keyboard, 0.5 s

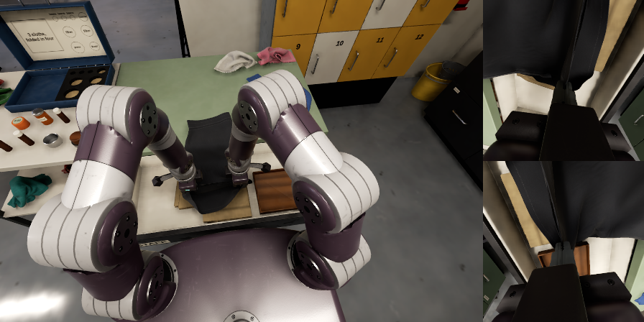R -10 725 366, -2 99 11, -14 -11 98, 3. L -178 724 342, -2 99 12, 15 12 -98, 3. Base. Head -8 58. Camera 867, 0 85 53, 100 0 0

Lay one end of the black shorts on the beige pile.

R> a8 f8 s9 k2 x3 L> a9 f7 s9 k2 l1 x3
